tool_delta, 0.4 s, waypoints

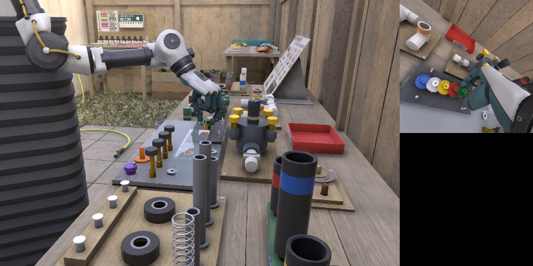R 21 256 865, 0 100 0, 94 0 -35, 24, tips 15 27 124, 24 65 126, 7 66 126, -10 40 66, -22 39 59. Base. Camera 326, 0 33 94, 100 0 0

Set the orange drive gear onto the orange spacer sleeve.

R474488470500500516499t500500500i500501500m500499500r500500500l500499500 B500500500
